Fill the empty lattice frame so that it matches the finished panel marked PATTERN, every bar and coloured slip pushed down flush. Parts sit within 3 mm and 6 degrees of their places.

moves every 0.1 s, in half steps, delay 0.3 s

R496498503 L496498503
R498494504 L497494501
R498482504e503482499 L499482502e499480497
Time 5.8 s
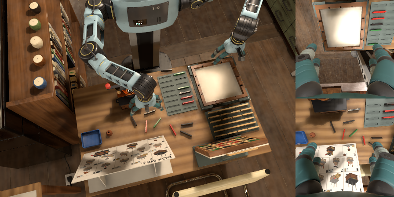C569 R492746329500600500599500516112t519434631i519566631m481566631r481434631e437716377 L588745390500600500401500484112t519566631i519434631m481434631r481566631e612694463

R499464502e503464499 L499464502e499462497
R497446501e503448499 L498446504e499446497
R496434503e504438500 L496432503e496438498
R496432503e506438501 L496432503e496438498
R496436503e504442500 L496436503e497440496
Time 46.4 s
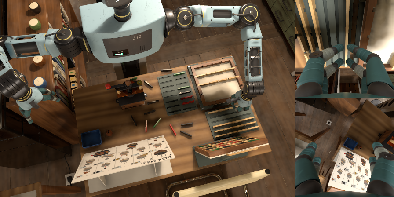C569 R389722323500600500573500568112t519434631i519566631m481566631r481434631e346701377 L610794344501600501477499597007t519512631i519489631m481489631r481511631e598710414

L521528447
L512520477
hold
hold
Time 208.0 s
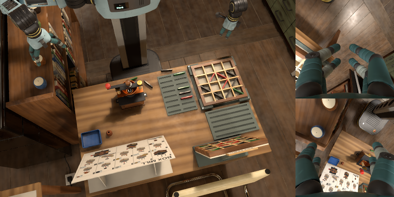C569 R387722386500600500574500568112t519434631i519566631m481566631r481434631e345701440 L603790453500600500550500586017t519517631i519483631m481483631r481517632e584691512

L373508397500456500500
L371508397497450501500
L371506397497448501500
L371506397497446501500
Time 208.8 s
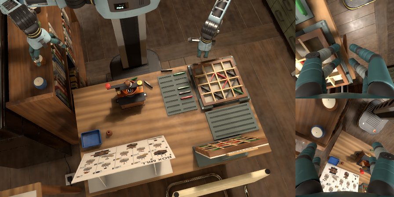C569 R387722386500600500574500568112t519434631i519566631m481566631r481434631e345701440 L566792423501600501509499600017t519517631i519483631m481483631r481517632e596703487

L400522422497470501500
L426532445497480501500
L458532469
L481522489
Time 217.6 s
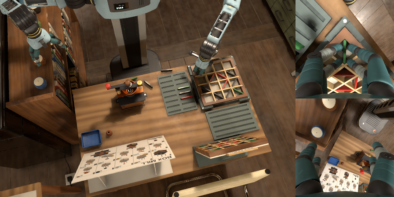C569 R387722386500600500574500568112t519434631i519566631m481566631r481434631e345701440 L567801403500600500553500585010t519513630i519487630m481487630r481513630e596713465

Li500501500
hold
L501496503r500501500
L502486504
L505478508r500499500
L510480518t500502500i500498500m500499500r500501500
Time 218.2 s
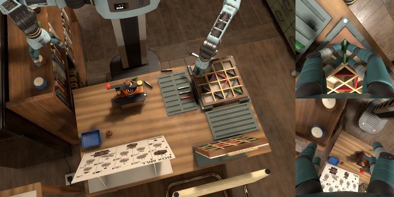C569 R387722385500600500574500568112t519434631i519566631m481566631r481434631e345701440 L567801403500600500553500585010t519512630i519486631m481486630r481515630e596713465

L512492526498500499500t500503501
L511508523t500503501
L507520516t500503501m500499500
L503520507i500499501
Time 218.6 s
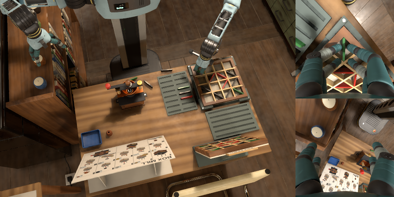C569 R387722385500600500574500568112t519434631i519566631m481566631r481434631e345701440 L567798404500600500553500585010t519512630i519486630m481485631r481515631e597712467

L501516503
hold
hold
hold
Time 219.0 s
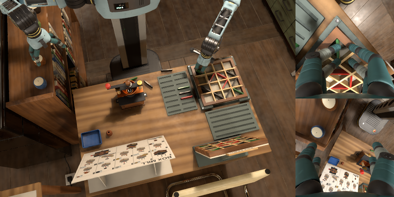C569 R387722386500600500574500568112t519434631i519566631m481566631r481434631e345701440 L569800407500600500553500585016t519516631i519484631m481484631r481516631e597711469

hold
L500490500t500500501i500498501
L493476496500496500500
L475462473500480500500
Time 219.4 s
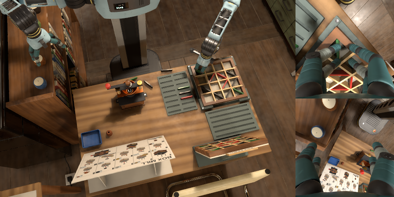C569 R387722386500600500574500568112t519434631i519566631m481566631r481434631e345701440 L569801407500600500553500585016t519517631i519484631m481484631r481516631e597712469

L451456449500462500500t500499499i500501499m500501500
L426466422500436500500t500494498i500510497m500508498r500493498
L410478402500416500500t500497500i500503500m500503501r500497501e473526387
L400492394500406500500t500493498i500511496m500509497r500490497e460530374
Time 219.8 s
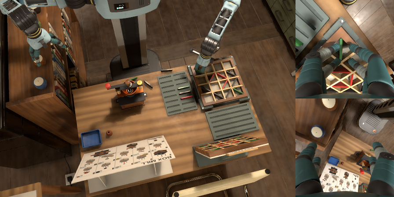C569 R387722386500600500574500568112t519434631i519566631m481566631r481434631e345701440 L567797404500600500548500588018t519517632i519483632m481484631r481516631e597711469

L404500397498410499500t500501501i500499501m500499501r500502501e450530378
L421516419497430501500i500498501r500502501
L443528444497454501500
L468528471497476501500
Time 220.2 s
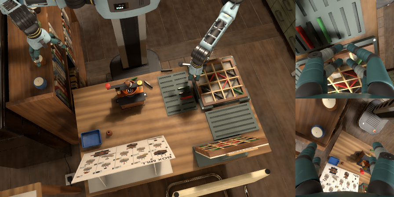C569 R387722385500600500574500568112t519434631i519566631m481566631r481434631e345700440 L553794389500600501505499600004t519511630i519490629m481490630r481510630e593715452

L487520487
hold
hold
hold
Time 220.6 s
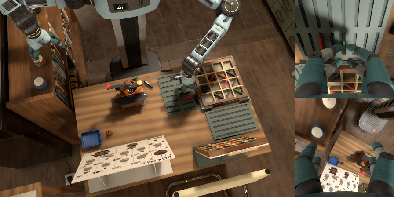C569 R387722385500600500574500568112t519434631i519566631m481566631r481434631e345701440 L544798379500600500479500598010t519514631i519487631m481487631r481513631e586720439

hold
L498512503
L498526503
L498534503
L499534502
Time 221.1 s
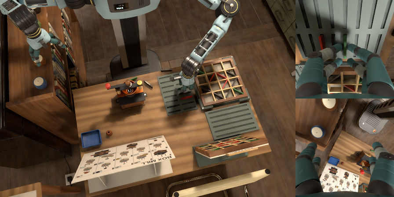C569 R387722385500600500574500568112t519434631i519566631m481566631r481434631e345701440 L543799379500600500478500598010t519514631i519487631m481487631r481513631e586721438

L501526503
L499518502
L501510503
hold
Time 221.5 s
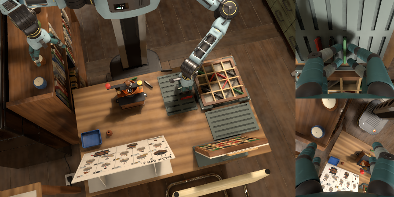C569 R387722385500600500574500568112t519434631i519566631m481566631r481434631e345701440 L543804379500600500478500598010t519514631i519487631m481487631r481513631e585723438

hold
Lt500495500i500505500m500505500r500495500
hold
Lt500494500i500505500m500505500r500495500
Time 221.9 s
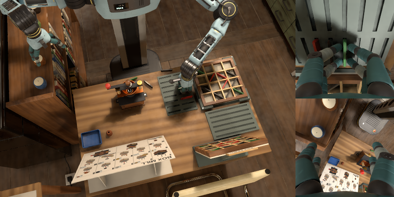C569 R387722385500600500574500568112t519434631i519566631m481566631r481434631e345701440 L543806379500600500478500598010t519514631i519487631m481487631r481513631e584724438

Lt500499499i500501499m500501499r500498499
Lt500488493i500519490m500519490r500481490
Lt500477485i500535476m500534476r500466476
Lt500470479i500542464m500542464r500458464
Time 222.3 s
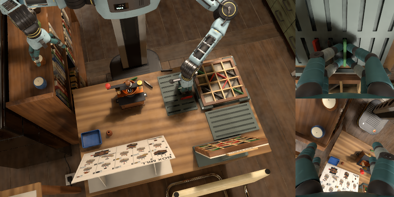C569 R387722385500600500574500568112t519434631i519566631m481566631r481434631e345701440 L543806379500600500478500598004t519510632i519489632m481490632r481510632e584724438

Lt500472481m500541465r500459466
hold
Lt500473482
hold
